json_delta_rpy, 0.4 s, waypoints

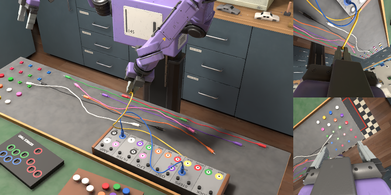R 353 -482 260, 39 -18 -90, -43 -90 0, 94. L 496 156 191, -9 -42 -90, 50 -80 33, 10. Base. Camera 1394 691 972, -70 -37 -62, -46 89 0

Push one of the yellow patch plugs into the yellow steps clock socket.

{"right": {"position": {"x": 0.1, "y": -0.1, "z": -0.1}}, "left": {"position": {"x": 26.4, "y": 171.7, "z": 22.1}, "rotation": {"roll": 16.7, "pitch": -16.4, "yaw": -12.9}, "grip": 0.00}, "base": {"forward": 0.1, "left": 0.0, "turn_left": 0.0}}
